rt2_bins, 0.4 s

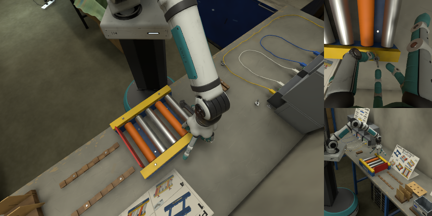R 568 347 110, 1 0 -100, 14 99 0, 42, tips 0 -28 146, 109 -35 133, 17 24 147, -17 24 146, -112 -37 129. Camera 758 256 721, -43 -10 -90, -9 99 -7

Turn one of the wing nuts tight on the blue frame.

0 124 153 128 128 128 128 184 128 127 128 128 128 128 128 128 128 128 128 128 128 128 128
